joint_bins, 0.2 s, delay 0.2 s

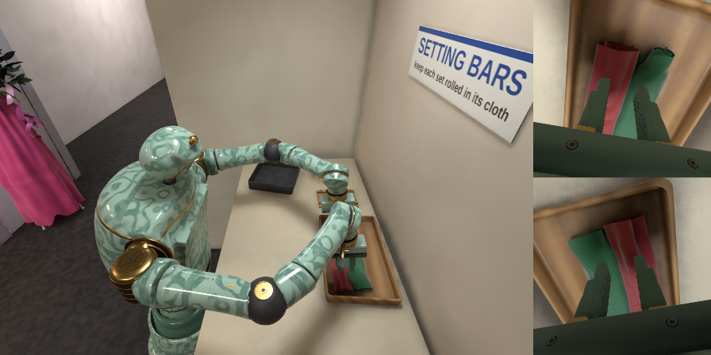R joints 104 17 -83 70 119 -112 2, 633 -92 86, 13 1 -99, -99 5 -13, 27. L joints 108 16 -91 66 -125 106 104, 643 99 85, 13 -1 -99, 99 -4 13, 27. Torso joints 226. Base. Camera 457 -608 786, -8 82 -57, 100 5 -5

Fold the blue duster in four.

128 128 128 129 129 128 129 63 128 128 128 129 128 128 128 63 128 128 128 128
